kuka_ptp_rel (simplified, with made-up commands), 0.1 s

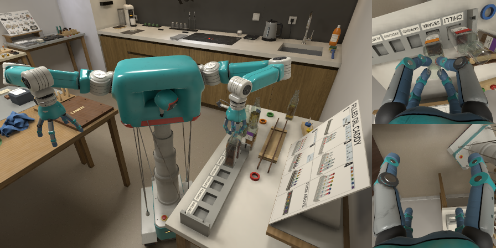R joints 76 100 -52 122 115 -99 -46, 332 -392 1140, 0 0 -100, 0 100 0, 126, tips 0 -73 123, 72 0 123, 0 72 123, -72 0 123. L joints 81 82 -65 128 -76 90 -124, 354 295 1058, 0 1 -100, -99 14 1, 18, tips 0 15 123, 14 0 122, 0 -16 123, -17 0 123. Torso joints 471. Base. Camera 1072 -30 1627, -81 13 -57, 17 99 -2

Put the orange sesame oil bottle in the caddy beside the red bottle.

L: PTP_REL {A1 -0.41, A2 -0.23, A3 -0.21, A4 0.16, A5 -0.57, A6 -0.36, A7 0.23}
L: GRIP(3.3)
